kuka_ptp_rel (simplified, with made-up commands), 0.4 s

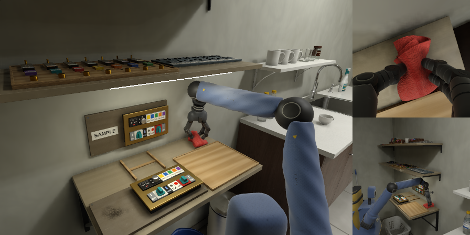R joints 148 9 -135 76 -69 53 -125, 854 -77 45, 18 0 -98, 4 -100 1, 35, tips 0 -20 177, 15 28 179, -15 46 178. Torso joints 185. Base. Camera -209 233 602, 91 -17 -38, -17 -98 2

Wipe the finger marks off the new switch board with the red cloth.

PTP_REL {A1 3.34, A2 -0.68, A3 2.13, A4 2.24, A5 -0.78, A6 2.43, A7 -1.55}
GRIP(16.4)
SET_thumb({thumb_x 0.0, thumb_y 5.1, thumb_z 0.8})
